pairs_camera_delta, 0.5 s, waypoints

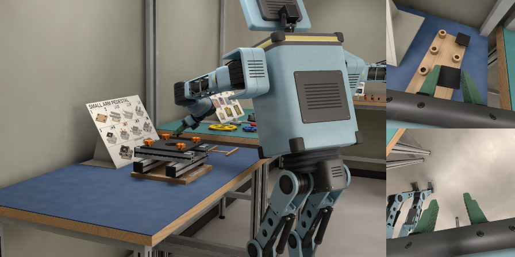R 656 -108 2453, 0 99 17, 82 -10 57, 48. L -78 17 2490, -71 58 39, 37 -16 92, 39. Base. Camera 525, 1 -98 -17

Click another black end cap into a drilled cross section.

R: position x=+0 y=+0 z=+0 | L: position x=+44 y=-47 z=-42 rotation rx=+0.0 ry=-33.7 rz=-29.5 grip=-10 | base forward=+0 left=+0 turn_left=+0.0
